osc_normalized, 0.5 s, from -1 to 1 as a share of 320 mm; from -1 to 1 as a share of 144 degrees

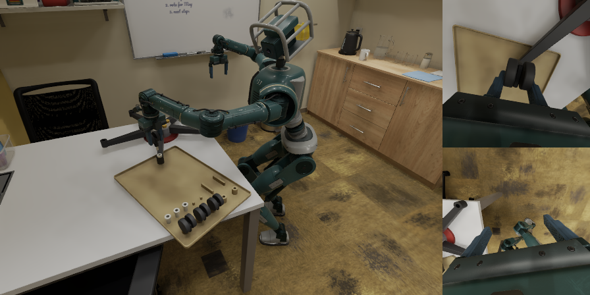R 368 -401 233, 1 0 -100, -70 -72 -1, 110. L 575 287 143, 4 -3 -100, -60 -80 1, 43. Base. Camera 168 1187 733, 10 -82 -56, -99 -11 -1

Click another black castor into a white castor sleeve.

[0.000, 0.000, 0.000, 0.000, 0.000, 0.000, -1.00, 0.004, -0.004, -0.017, 0.000, -0.003, -0.004, 0.39, 0.000, 0.000, 0.000]
